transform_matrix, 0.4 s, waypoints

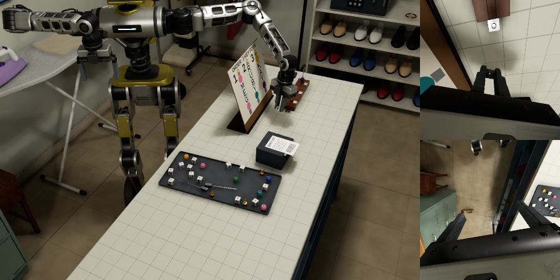R 357 -68 332, 0 0 -100, 0 100 0, 110. L 205 634 64, 11 -12 -99, 75 67 0, 17. Base. Camera 1669 393 1113, -77 -4 -64, -2 100 -4
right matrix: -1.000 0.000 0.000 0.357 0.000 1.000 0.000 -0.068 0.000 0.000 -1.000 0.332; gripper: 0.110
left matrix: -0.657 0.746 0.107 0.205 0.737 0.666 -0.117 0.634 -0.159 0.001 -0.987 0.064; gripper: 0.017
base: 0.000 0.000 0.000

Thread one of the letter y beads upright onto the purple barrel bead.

left matrix: -0.799 0.601 -0.023 0.117 0.601 0.799 0.018 0.691 0.029 0.001 -1.000 0.076; gripper: 0.010
